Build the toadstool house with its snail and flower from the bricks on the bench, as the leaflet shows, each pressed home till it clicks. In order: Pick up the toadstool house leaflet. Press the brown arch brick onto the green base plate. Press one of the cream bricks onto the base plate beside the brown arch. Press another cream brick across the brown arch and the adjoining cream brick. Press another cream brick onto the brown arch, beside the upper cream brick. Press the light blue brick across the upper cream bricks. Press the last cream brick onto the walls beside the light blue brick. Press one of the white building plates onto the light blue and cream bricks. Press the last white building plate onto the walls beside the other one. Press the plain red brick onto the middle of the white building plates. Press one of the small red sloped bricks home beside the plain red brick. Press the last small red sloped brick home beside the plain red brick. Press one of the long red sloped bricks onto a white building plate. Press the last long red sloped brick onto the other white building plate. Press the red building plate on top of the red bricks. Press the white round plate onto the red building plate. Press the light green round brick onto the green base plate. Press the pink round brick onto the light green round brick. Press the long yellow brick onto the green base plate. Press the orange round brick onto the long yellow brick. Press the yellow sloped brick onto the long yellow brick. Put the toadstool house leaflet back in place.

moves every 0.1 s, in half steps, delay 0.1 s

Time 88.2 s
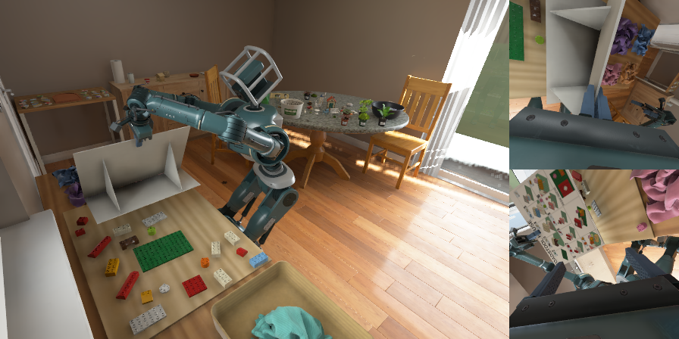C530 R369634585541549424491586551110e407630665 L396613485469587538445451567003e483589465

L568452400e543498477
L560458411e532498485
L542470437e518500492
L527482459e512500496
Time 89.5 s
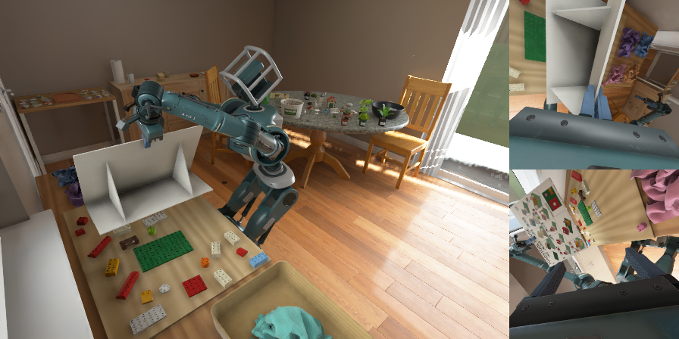C530 R369633585542549424491586551110e407630665 L412603460468587538445450567003e494589460

B499504524
B499506532
B498507539
B498508546
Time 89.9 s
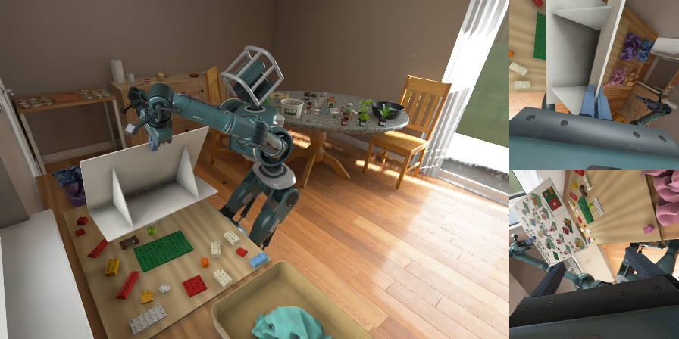C530 R370633572547549427487586550110e401630653 L423603452465587536440450562003e507589457

B497509553
B497510560
B497511565
B497512570
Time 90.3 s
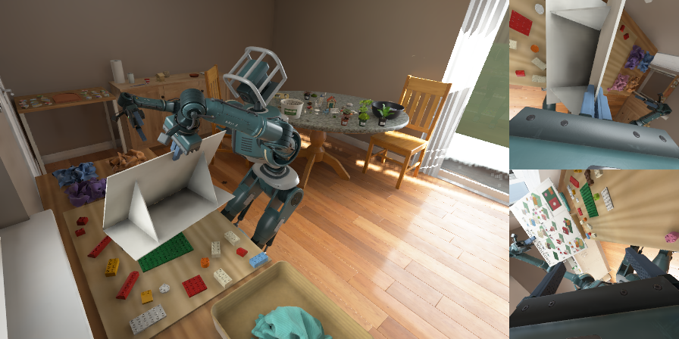C530 R376633547559549436479586547110e393630630 L447603436460587530431450552003e530589455

B496513574
B496513578
B495514582
B495514584
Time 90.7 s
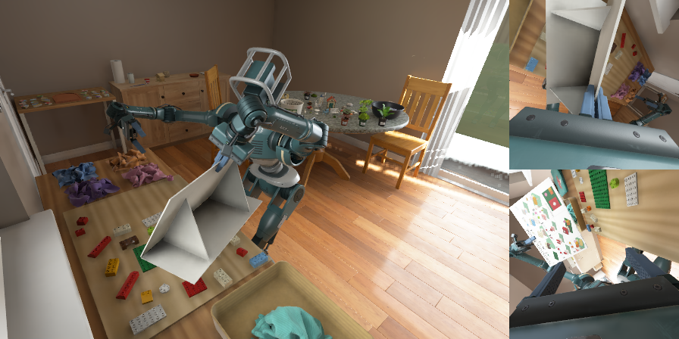C530 R387634518570549448470586542110e388630607 L479603424455587521422450538003e553589457

B495514585
B496514586
B496515584
B496515584
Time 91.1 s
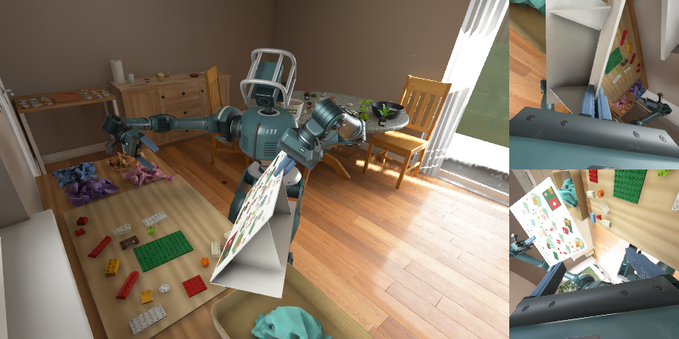C530 R410633486581549467461586533110e389630571 L522603417451587510415450517003e586589468

B495514582
B495513580
B496513576
B497512572
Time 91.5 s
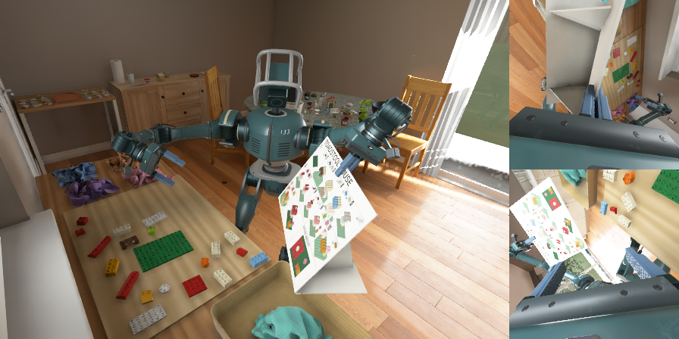C530 R440633460586549488454586523110e399630538 L566603420450587497413450496003e615589485

B497511567
B497510562
B497510556
B497509549
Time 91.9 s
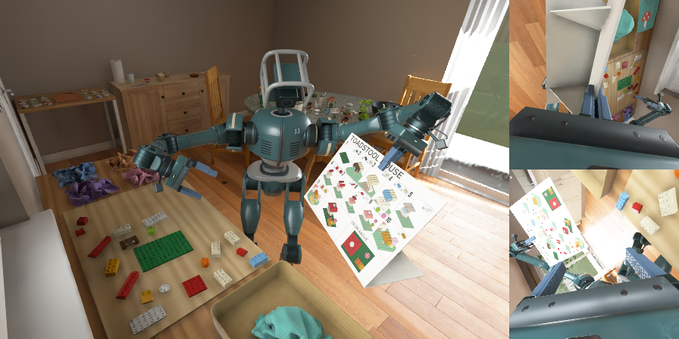C530 R468633445587549505450586513110e412630513 L599603431452587487416450479003e635589505

B498507542
B499506535
B499505528
B499503519
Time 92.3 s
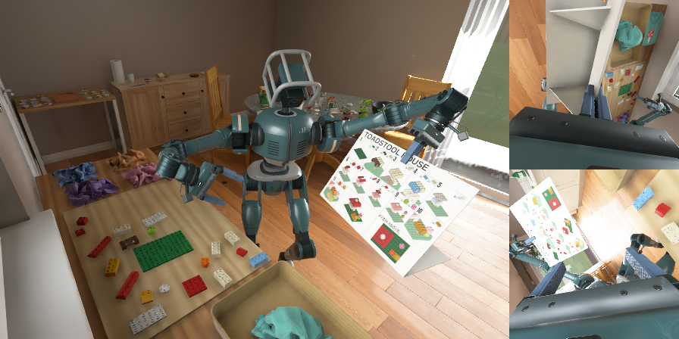C530 R488633438585550516449586507110e424630499 L620603442454587481419450468003e645589519

B499502511
hold
hold
hold
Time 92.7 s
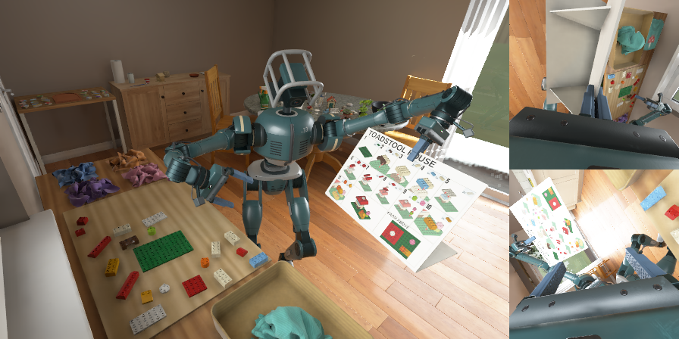C530 R494633437585549520449586505110e427630495 L626603445455587480421450465003e648589524

hold
hold
R482508502504504504460
R462520505506508508460
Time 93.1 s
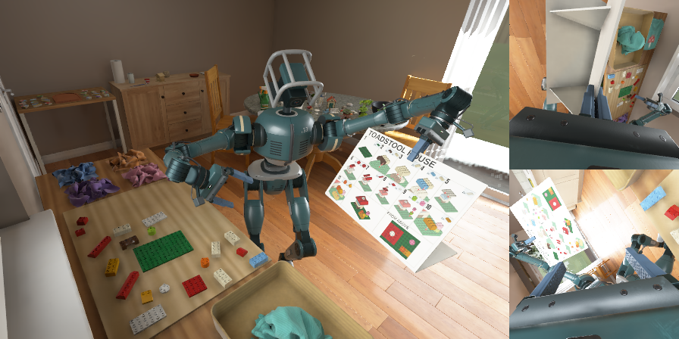C530 R494633437585549520449586505110e427630495 L625603445454587480421450465003e648589524

R432536508512512514460
R410550512516518520460
R390560513517522526460
R378566515517524530465
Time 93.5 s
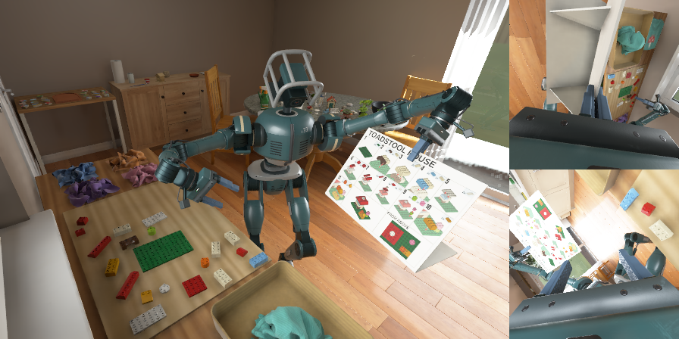C530 R481640438581556516442580516082e422630501 L625603445454587480421450465003e648589524

R372568515517526532500
R374568515515526532500
R374570515513526534500
R372570515511528536500
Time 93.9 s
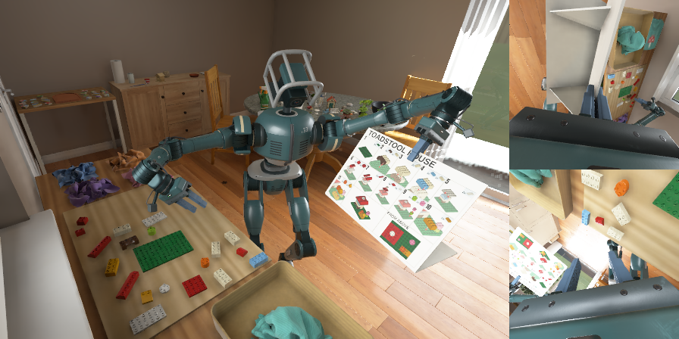C530 R455654441569572510431562537047e416631510 L625603445454587480421450465003e648589524

R374568515511528538500
R374568513509526540500
R374570513507526542500
R372570515505526542500e492496518 Le500500498
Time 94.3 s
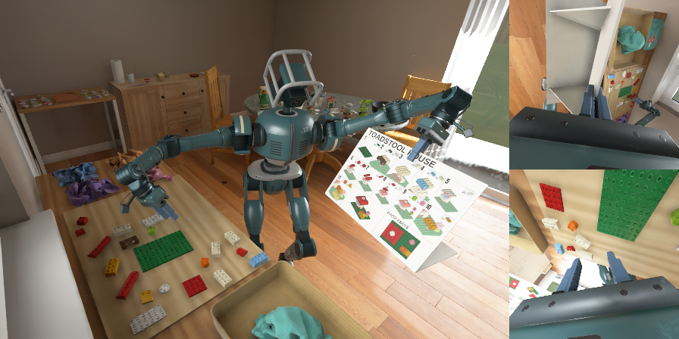C530 R428669444549587504426539555047e413631515 L625603445454587480421450465003e648589524

R374568515505526542500
R376566513503524544500
R390566511501522540500
R406562510501518534500
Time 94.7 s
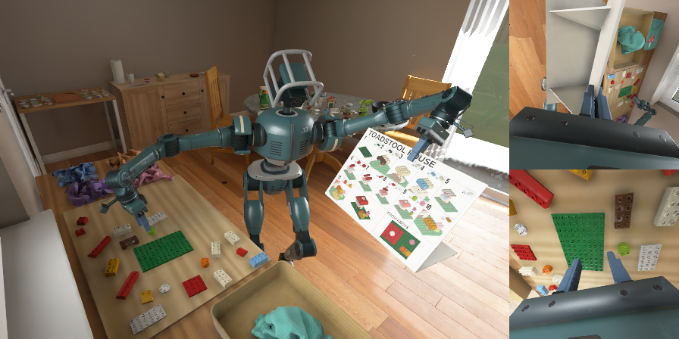C530 R401684447520598501430514570047e412631518 L625603445454587480421450465003e648589524

R432552506499512526500
R458540503500506518500
R482526502500504508500
R496516500
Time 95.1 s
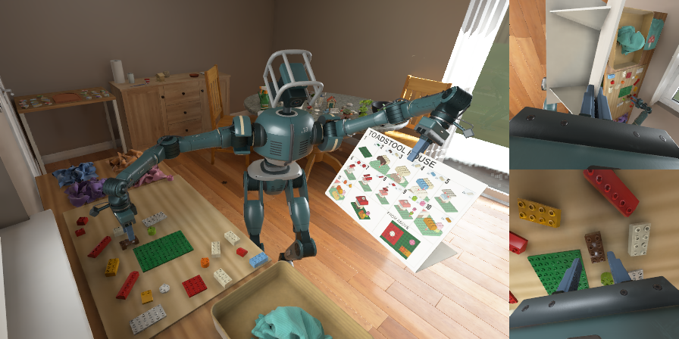C530 R385695449501600500435501576047e412633519 L625603445454587480421450465003e648589524

R500508500
hold
hold
hold
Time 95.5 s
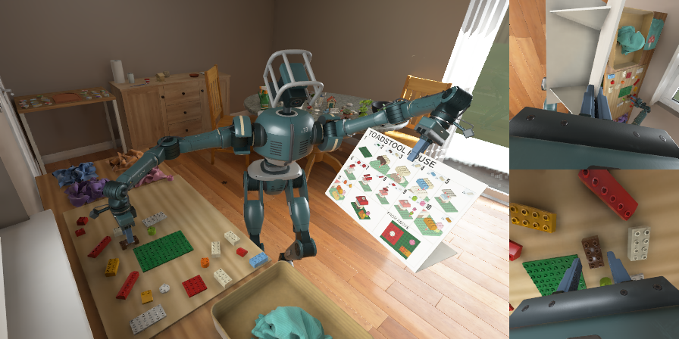C530 R385697449500600500436500577047e412634518 L625603445454587480421450465003e648589524

R500512498500498500500
R498522498
R498528498
R500524500500500500492
R500518500
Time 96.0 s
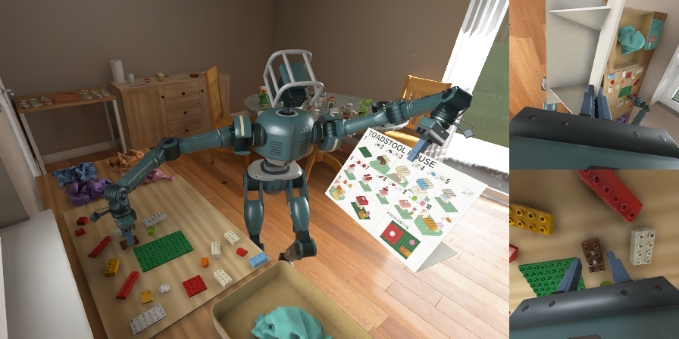C530 R384701448500600500435500576047e413635517 L625603445454587480421450465003e648589524

R500510500
R500504500
hold
R500500500500500500480
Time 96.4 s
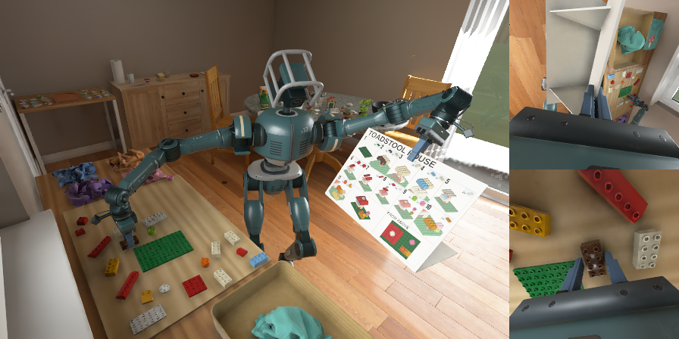C530 R385704448501600500435500576039e413635517 L625603445454587480421450465003e648589524

hold
hold
hold
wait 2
R500484500
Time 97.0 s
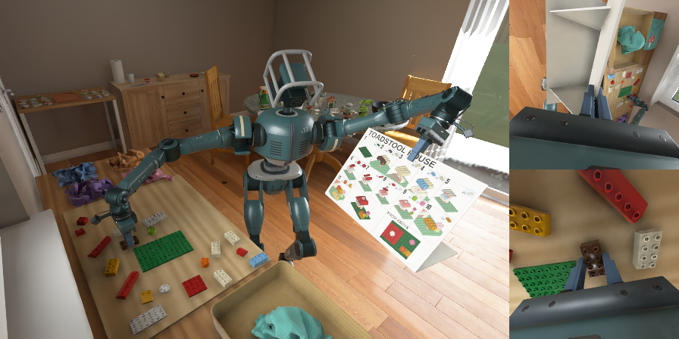C530 R385704448500600500435500576031e413635517 L625603445454587480421450465003e648589524

R502466498
R520448488
R543442473500504500500
R571458456500508500500
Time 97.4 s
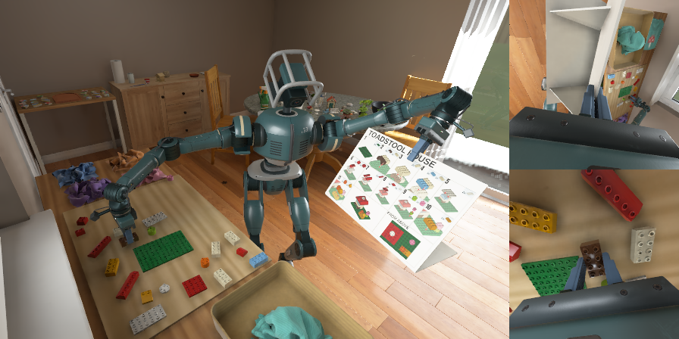C530 R386697447500600500435500576031e413634517 L625603445455587480421450465003e648589524

R591480444500508500500
R591500442500508500500
R579510450500508500500
R557518465e517498472
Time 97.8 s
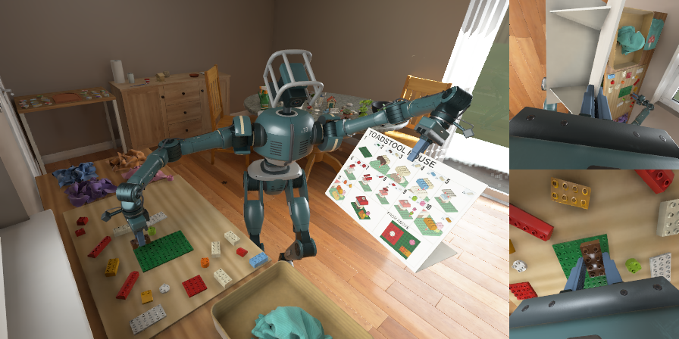C530 R403692437500600500440500580031e416634511 L625603445455587480421450465003e648589524

R535520479500502500500e512500482
R514516490
R504514498
R498508500
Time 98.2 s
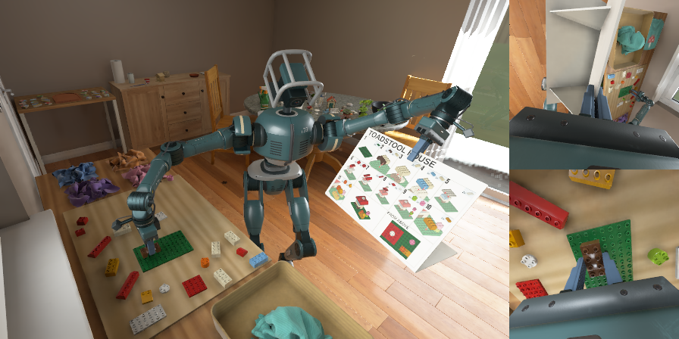C530 R412696432500600500442500581031e419634506 L625603445454587480421450465003e648589524

hold
R500502500
hold
hold
hold
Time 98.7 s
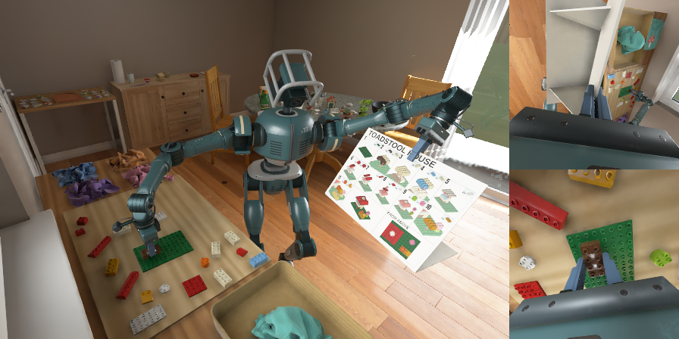C530 R412697432500600500442500581031e419635506 L625603445454587480421450465003e648589524

R500514502
R500526504
R500526504
R500516502498500498500
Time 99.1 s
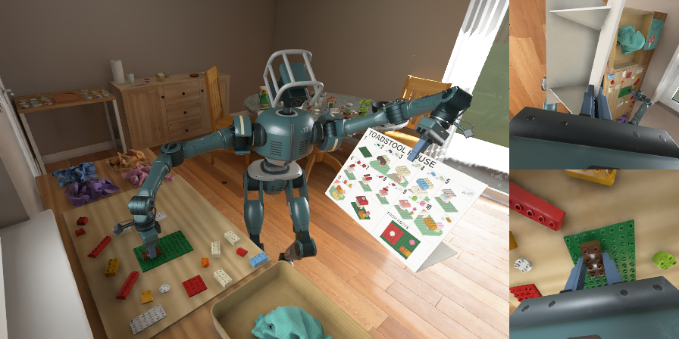C530 R412700432500600501442500581031e419636506 L625603445454587480421450465003e648589524

R500516500
R500520500500500500500
R500524500
R500522500
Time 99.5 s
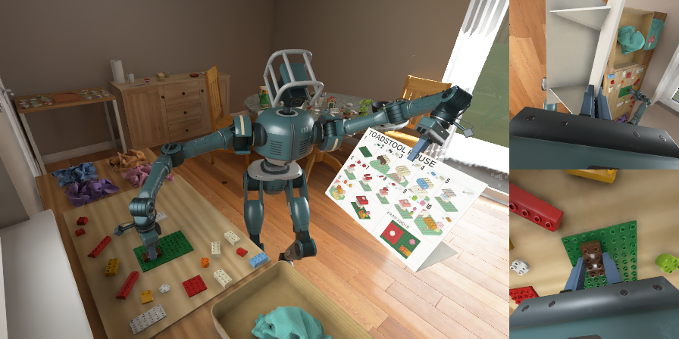C530 R412702432501600500442501581031e419636507 L626603446454587479421450465003e648589524

R500524500
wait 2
R500512500
R500502500500500500510
R500498500
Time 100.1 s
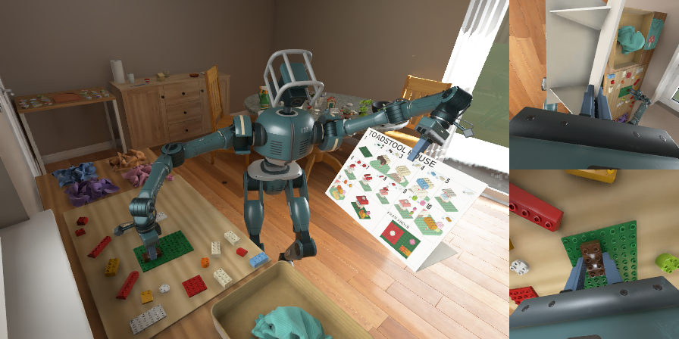C530 R412702432500600500442500581031e419636506 L626603446454587479421450465003e648589524

hold
hold
hold
hold
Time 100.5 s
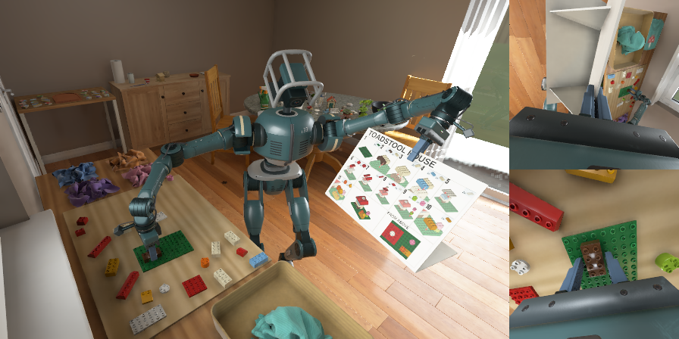C530 R412702432500600500442500581041e418636507 L625603445454587480421450465003e648589524

R500484502
R504466502
R526450505500506500500
R556446507500514500532
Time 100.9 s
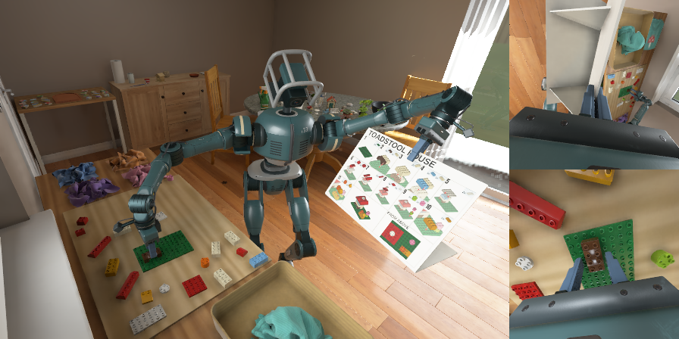C530 R414696433500600500443501582041e418634508 L625603445455587480421450465003e648589524

R586458514500520500500
R606478519502526500500
R618492519502528500500
R622498519500530500500
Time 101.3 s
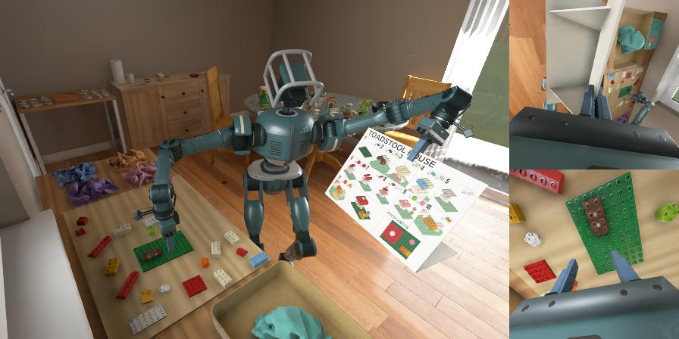C530 R431690436500600500456500590067e416633510 L625603445455587480421450465003e648589524

R622502521500530500500e510500482
R620506521500528498500e517498472
R606508517500526498500
R592512514500524500500
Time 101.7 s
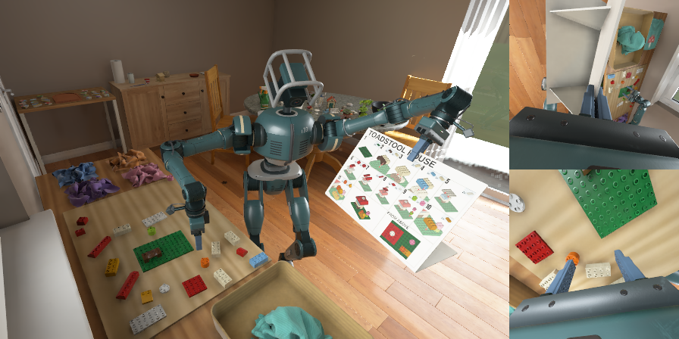C530 R457690440500600500475500597073e418633506 L625603445454587480421450465003e648589524

R566516512500518500500
R542520507502510498500
R520516504
R506512502500502500500
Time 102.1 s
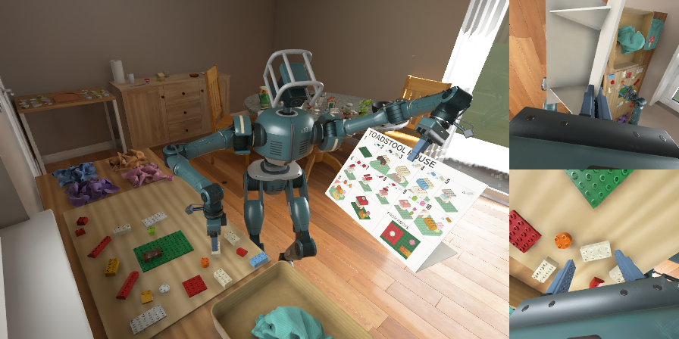C530 R469694442500600500486500599073e422635501 L625603445454587480421450465003e648589524

R500508500
hold
hold
R500500500
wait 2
R498512504500498500500
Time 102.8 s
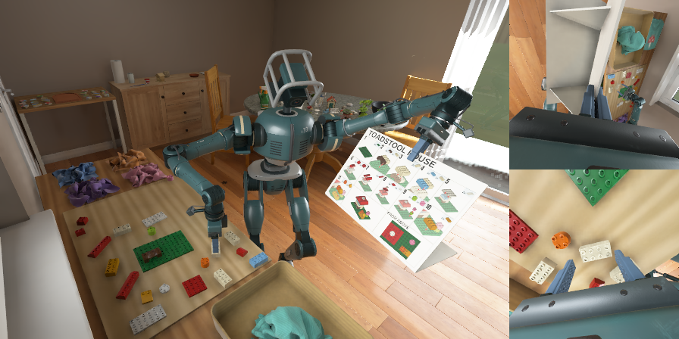C530 R469695442500600500487500599073e422635501 L625603445454587480421450465003e648589524

R498524506500496500500
R498526506
R500520502500500500492
R500514500
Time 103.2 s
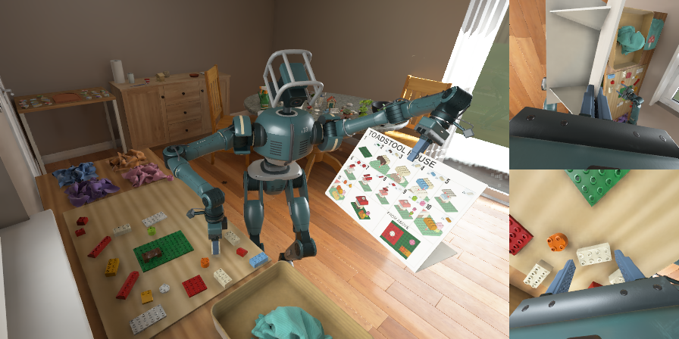C530 R469699443500600500485500599073e422636502 L625603445455587480421450465003e648589524

R500510500
hold
hold
R500500500500500500480
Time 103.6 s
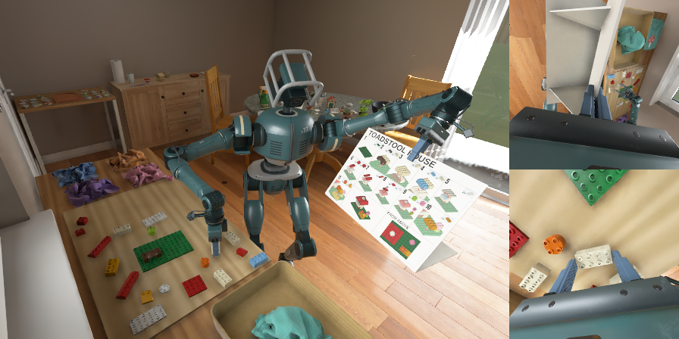C530 R469701443500600500485500599065e422637501 L625603445454587480421450465003e648589524

hold
hold
hold
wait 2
R500482500
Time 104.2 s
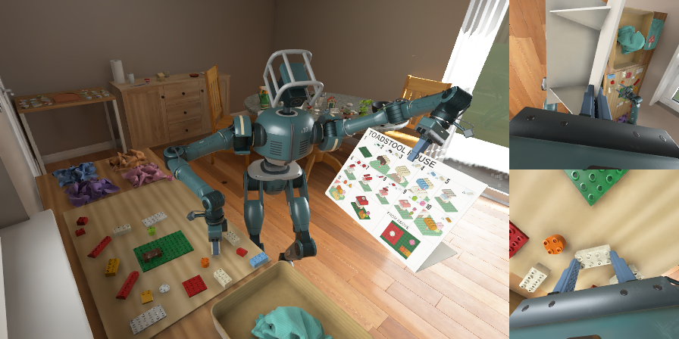C530 R469701443500600500485500599057e422637501 L625603445454587480421450465003e648589524

R496462500500502500500
R476446499500512500500
R452444499500524500500
R422456494500538500500
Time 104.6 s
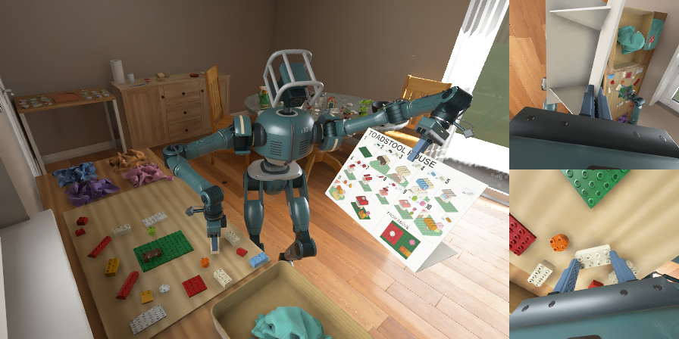C530 R467694443500600500488500599057e421635503 L626603445454587480421450465003e648589524

R404474494500548498500
R396488493500552500500
R396494493500554500500
R394496493500554500500
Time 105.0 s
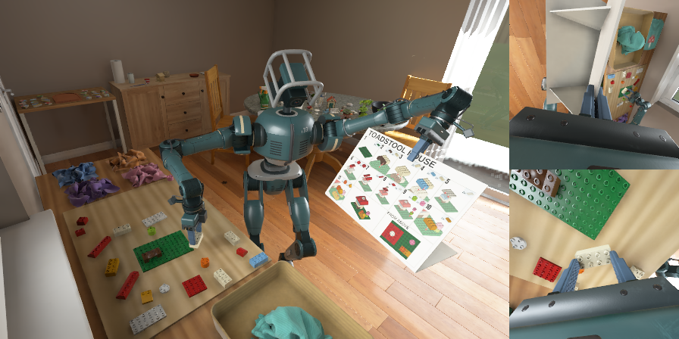C530 R449688442501600500520500598057e416633510 L625603445454587480421450465003e648589524

R394498493500554502500
R394498493500554502500
R398500494500552500500
R404502496500546500500
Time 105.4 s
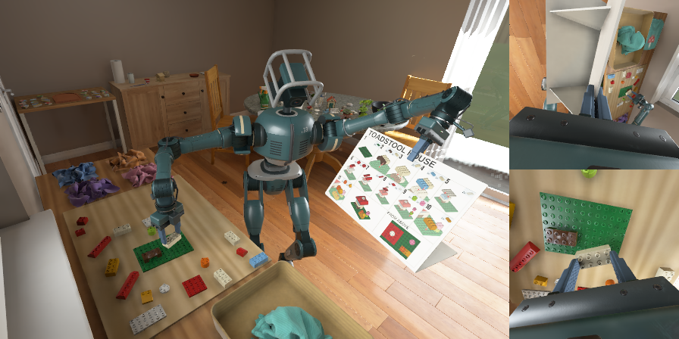C530 R427687440500600500557500582057e414633514 L625603445454587480421450465003e648589524

R418508496500540502500
R442514497500530502500e500494496
R464516497498520502500
R482514498
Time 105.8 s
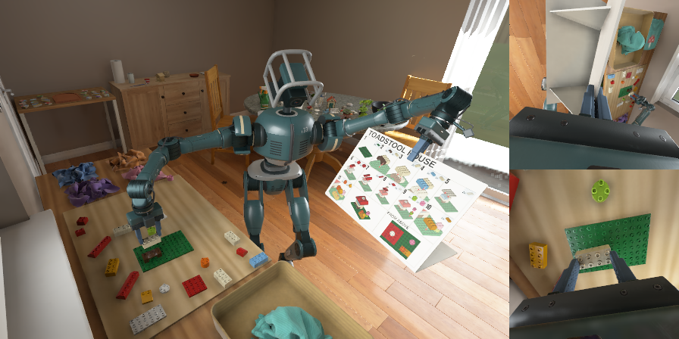C530 R409689439501600501579499562057e414632514 L625603445455587480421450465003e648589524

R492512500
R500508500
R502504500500500500500
hold
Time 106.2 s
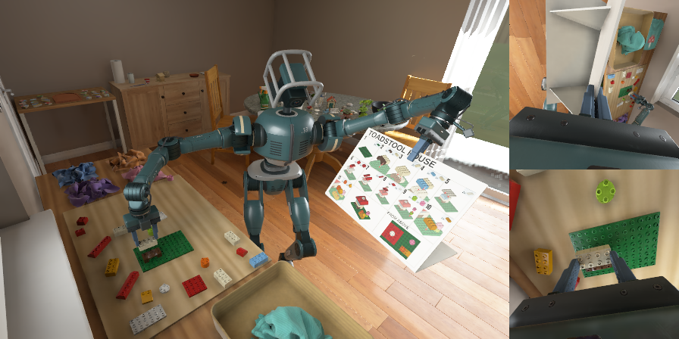C530 R407691439500600500581500559057e414632514 L625603445454587480421450465003e648589524

hold
hold
R500510502
R500520504
R500524504502500500500
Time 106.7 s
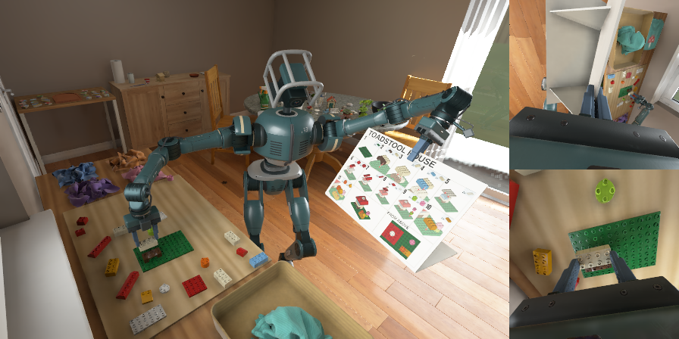C530 R407692439500600500581500558057e414633514 L625603445454587480421450465003e648589524

R500520502
R502516498
R502516496
R502514498
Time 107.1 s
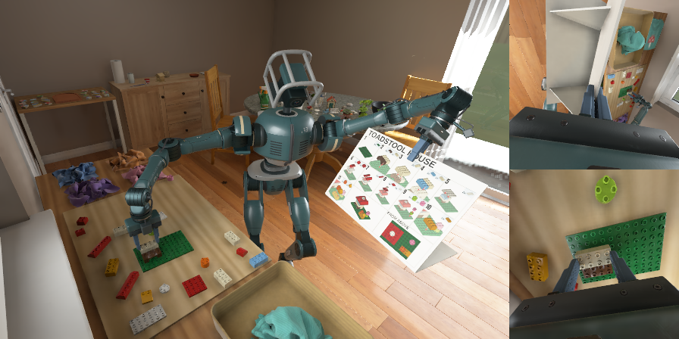C530 R407697439500600500581500558057e414634514 L625603445454587480421450465003e648589524

R500514500
R500520500
R498530500
R498538500
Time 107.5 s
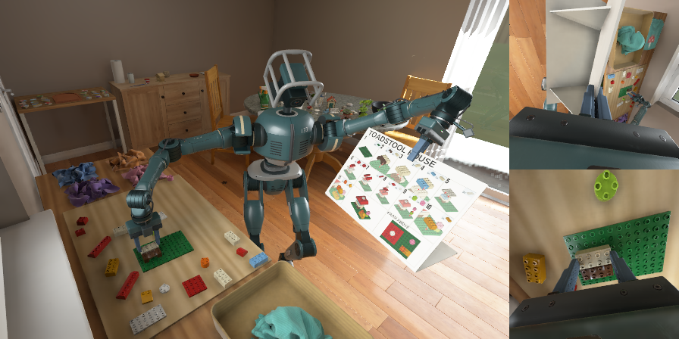C530 R407699439500600500581500558057e415634513 L626602446454587479421450465003e648589524

R498540500
R498542500
hold
hold
R498522500500500500500
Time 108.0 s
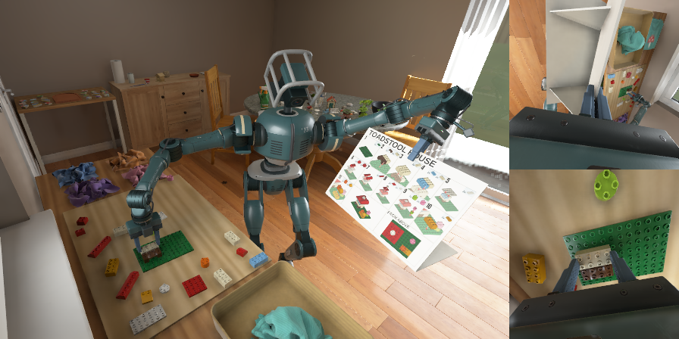C530 R408699439500600499581500558057e415635513 L626603446454586479421450465003e648589524

R500506500
R498502500
R498502498500500498500
hold
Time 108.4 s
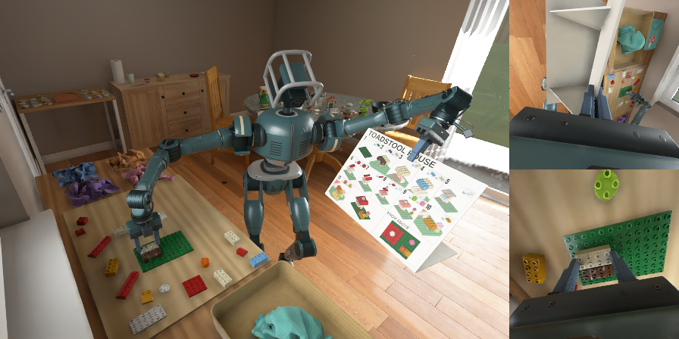C530 R407699439500600499581500558057e414634514 L625603445455587480421450465003e648589524

R498506500
R498518500
R498530500
R498536500
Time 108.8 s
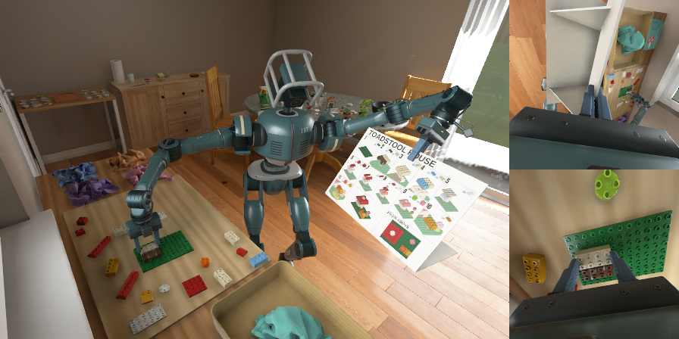C530 R407699438500600499581501558057e415634513 L626602446454587479421450465003e648589524

R498534500
R498534500
R498536500
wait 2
R498518502
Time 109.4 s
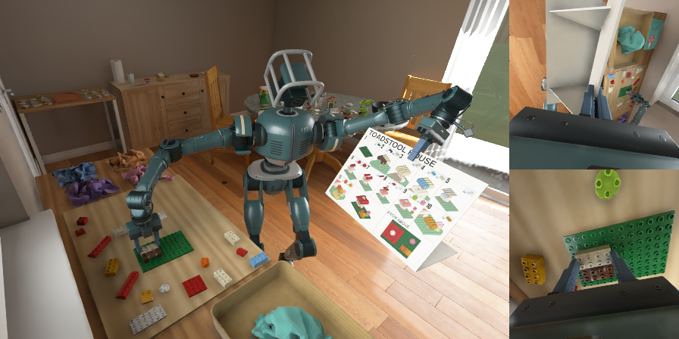C530 R407700438501600499581500558057e415635513 L626603446454586479421450465003e648589524

R498502502500500500510
R498498500
hold
hold
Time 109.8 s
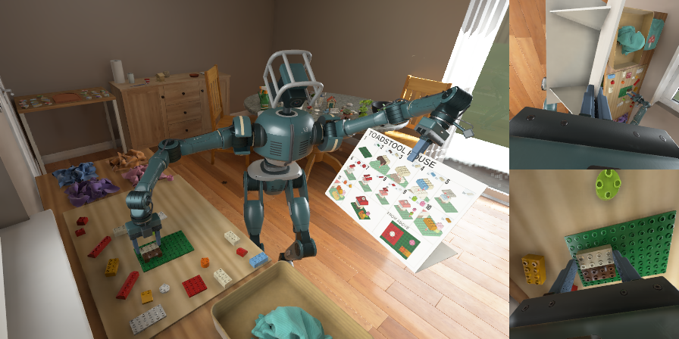C530 R407700438501600499581500558067e414635514 L625603445455587480421450465003e648589524

hold
hold
R500482502
R506464500
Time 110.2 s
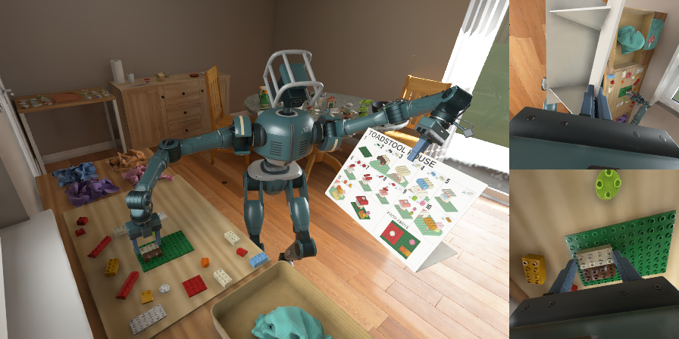C530 R407698439501600499581500558067e414634514 L625603445455587480421450465003e648589524

R530450489500498500500
R559450475502496500475
R589464462502496500500
R611482455500496500500
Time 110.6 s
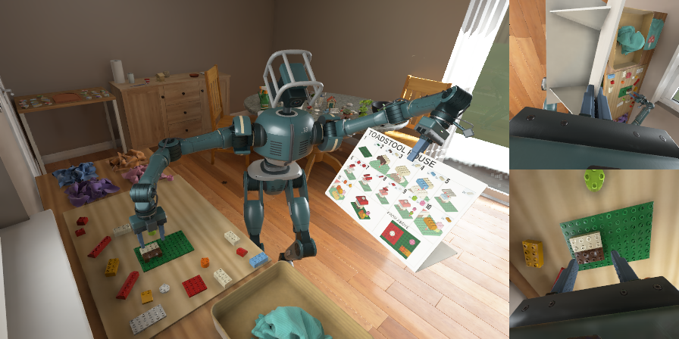C530 R418689434501600499580500560052e416633510 L625603445455587480421450465003e648589524

R621498453500494500500
R621502451500494500500
R621506451500494500500e552500433
R621506451500494500500
